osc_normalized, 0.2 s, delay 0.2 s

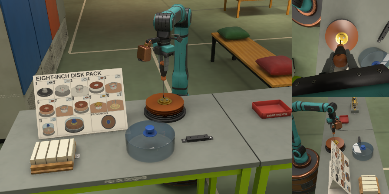R 580 -44 254, 0 -1 -100, 70 71 -1, 31. Base. Camera 1937 139 814, -87 -18 -47, -18 98 -3

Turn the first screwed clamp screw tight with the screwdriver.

[-0.012, 0.001, 0.000, 0.004, -0.004, 0.650, 0.61, 0.000, 0.000, 0.000]
